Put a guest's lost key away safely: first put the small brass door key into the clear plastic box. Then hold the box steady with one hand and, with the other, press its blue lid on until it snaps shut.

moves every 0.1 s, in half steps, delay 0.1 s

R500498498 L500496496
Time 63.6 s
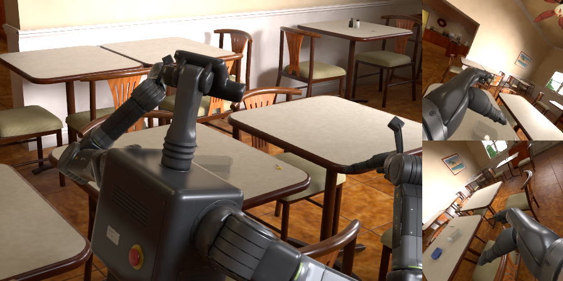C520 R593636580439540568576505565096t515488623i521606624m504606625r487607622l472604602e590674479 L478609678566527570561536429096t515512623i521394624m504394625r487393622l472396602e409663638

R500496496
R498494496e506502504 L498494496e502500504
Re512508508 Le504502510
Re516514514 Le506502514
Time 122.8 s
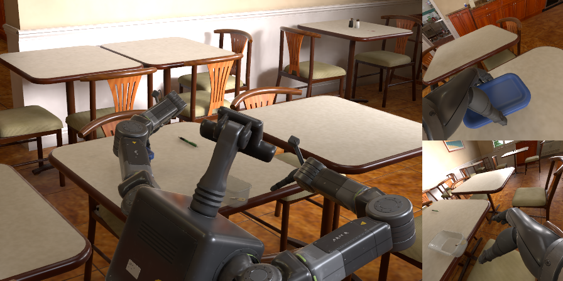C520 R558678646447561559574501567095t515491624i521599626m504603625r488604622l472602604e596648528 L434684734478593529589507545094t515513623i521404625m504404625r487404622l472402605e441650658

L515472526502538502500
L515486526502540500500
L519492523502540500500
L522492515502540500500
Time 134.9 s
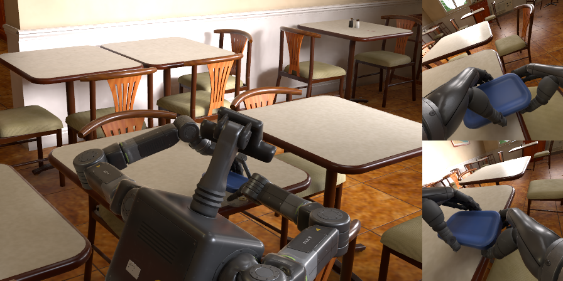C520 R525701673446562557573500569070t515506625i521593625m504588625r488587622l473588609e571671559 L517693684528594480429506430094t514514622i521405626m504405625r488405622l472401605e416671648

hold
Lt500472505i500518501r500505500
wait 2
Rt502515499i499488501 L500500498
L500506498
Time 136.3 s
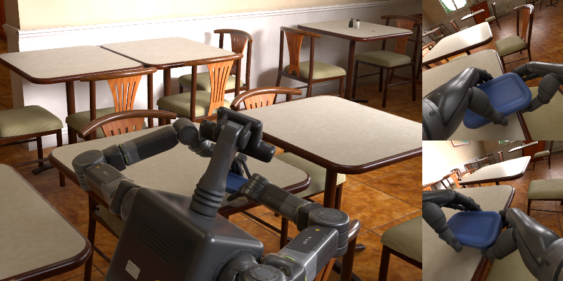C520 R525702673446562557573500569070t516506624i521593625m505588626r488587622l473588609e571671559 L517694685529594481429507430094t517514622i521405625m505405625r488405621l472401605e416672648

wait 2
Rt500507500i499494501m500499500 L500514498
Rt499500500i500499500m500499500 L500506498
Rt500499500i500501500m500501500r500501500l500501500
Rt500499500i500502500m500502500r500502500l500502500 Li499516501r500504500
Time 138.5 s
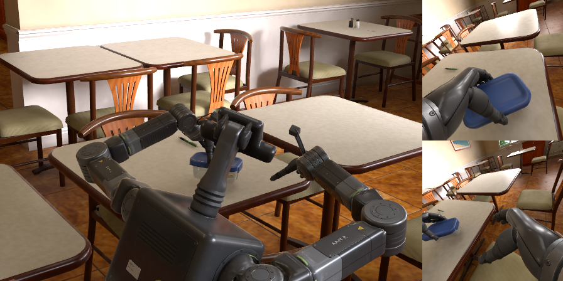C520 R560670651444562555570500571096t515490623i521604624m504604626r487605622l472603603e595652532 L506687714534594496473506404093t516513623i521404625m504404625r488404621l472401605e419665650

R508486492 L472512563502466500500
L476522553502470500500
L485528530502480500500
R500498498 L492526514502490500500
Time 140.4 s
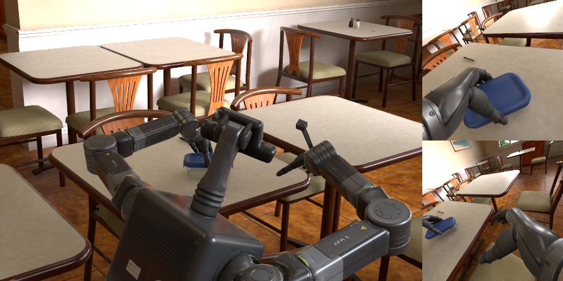C520 R562668650444562555570500571096t515490623i521604624m504604626r487605622l472603603e596652531 L500693728533594505498507400094t516513623i521404625m504404625r487404622l472401605e422661652

L500496498r500504500
hold
Lt499476505i500512502m500508500r500503500
Lt500493502i500504501m500502500r500501500
Lt500501500i500499500m500499500r500499500
Lt500501499i500499500m500499500r500499500l500499499
Lt500501499i500498500m500498500r500498500l500498499
Lt500503498i500498500m500498500r500497500l500497499
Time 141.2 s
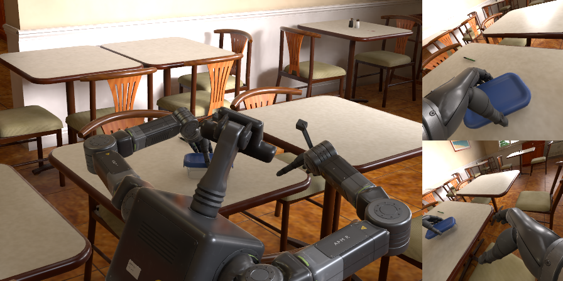C520 R562668650444562555570500571096t515490623i521604624m504604626r487605622l472603603e596652531 L500693729533594506498507400096t516515622i521402625m504402625r487403621l472401605e422661652

Lt499506496i500493499m500492500r500492500l500494497
Lt499509494i500485494m500484495r500484496l500490493
Lt499508495i500486494m500485495r500486495l500490493
Lt499503498i500491495r500490496
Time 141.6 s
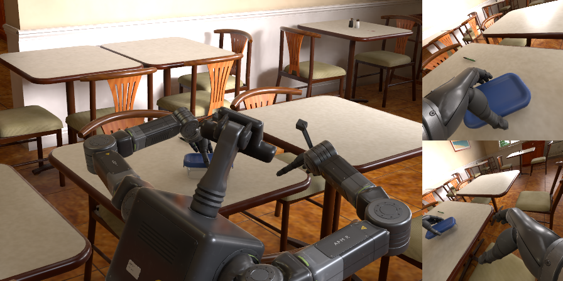C520 R562668650444562555570500571096t515490623i521604624m504604626r487605622l472603603e596652531 L500693729533594506498507400096t516523617i521391622m504390623r487390620l472393601e422661652

Lt502499500i500497498l499494496
Lt499498502l499497497
Lt499498502l499497498
Lt498498501
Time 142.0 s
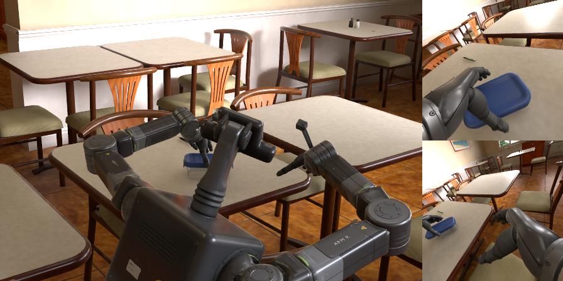C520 R562668650444562555570500571096t515490623i521604624m504604626r487605622l472603603e596652531 L500693729533594506498507400096t516523617i521385619m504385620r487384617l472388597e422661652

L498496496t500498500
L498490492
L496476486
L495446478
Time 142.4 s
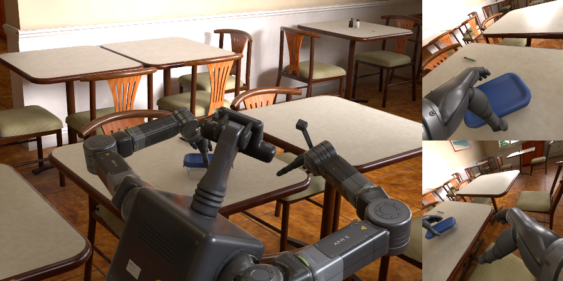C520 R562668650444562555570500571096t515490623i521604624m504604626r487605622l472603603e596652531 L500692728533594506498507400096t515521618i521385619m504384620r487384617l472387596e421662651

L493420468
L491408454
L486412444
L484424442
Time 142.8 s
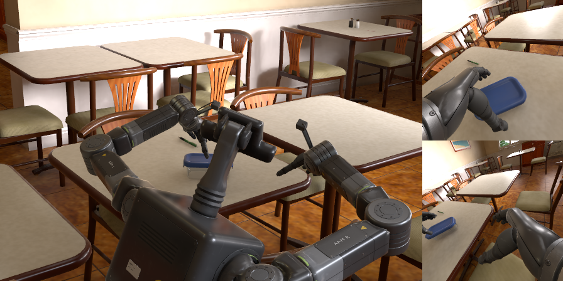C520 R562668650444562555570500571096t515490623i521604624m504604626r487605622l472603603e596652531 L498677721534594506498507400096t515521618i521385619m504384620r487384617l472387596e420661650

L486434448
L491454462498500502500
L495470474
hold
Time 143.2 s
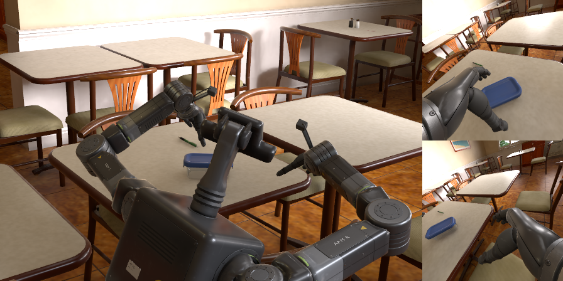C520 R562668650444562555570500571096t515490623i521604624m504604626r487605622l472603603e596652531 L496666712533594506498507400096t515521618i521385619m504384620r487384617l472387596e419660650

L500494494
hold
hold
hold
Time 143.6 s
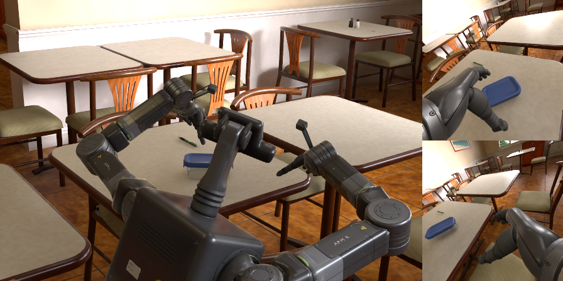C520 R562668650444562555570500571096t515490623i521604624m504604626r487605622l472603603e596652531 L496665711533594505498506400096t515521618i521385619m504384620r487384617l472387596e419660650

hold
hold
hold
hold
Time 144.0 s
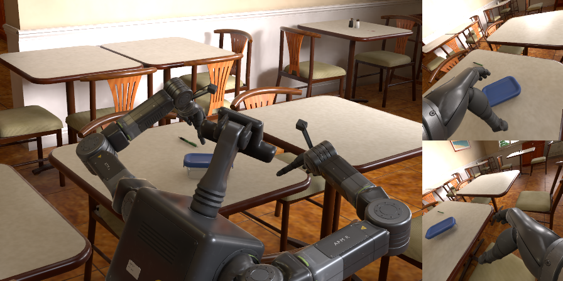C520 R562668650444562555570500571096t515490623i521604624m504604626r487605622l472603603e596652531 L496665711533594505498506400096t515521618i521385619m504384620r487384617l472387596e419660650

hold
hold
hold
hold
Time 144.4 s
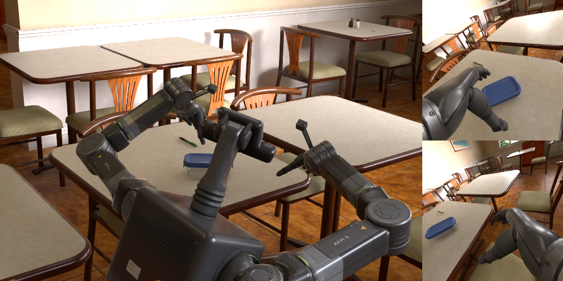C520 R562668650444562555570500571096t515490623i521604624m504604626r487605622l472603603e596652531 L496665711533594505498506400096t515521618i521385619m504384620r487384617l472387596e419660650

done
